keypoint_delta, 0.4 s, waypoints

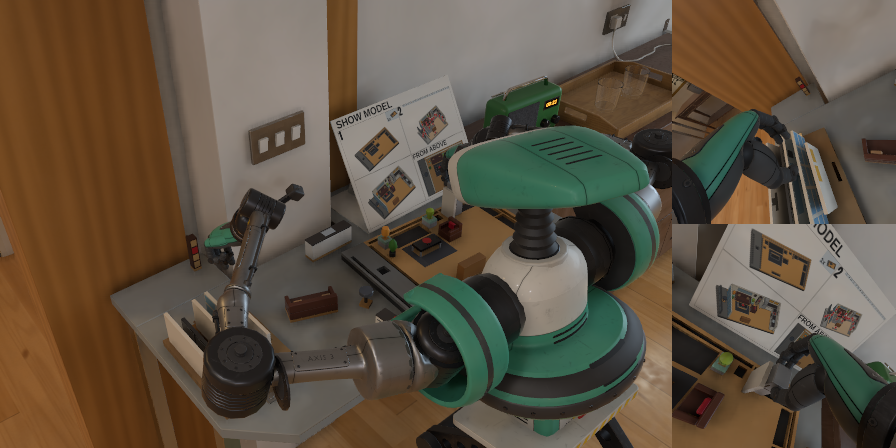R 293 961 1467, 1 100 3, -57 -2 82, 32, tips 14 22 125, 24 68 126, 6 69 125, -10 43 56, -22 42 51. L -202 867 1033, 0 100 0, 76 0 -65, 42, tips 15 -18 124, 24 -75 125, 6 -75 125, -10 -40 66, -21 -39 60. Base. Camera 1070, -1 59 80, 100 1 0

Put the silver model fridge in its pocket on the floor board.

R500467501507501489493501509t500494499i500509500m500508500r500499502l500499502 L500500500t500500500m500500500r500500500l500500500 B500500500
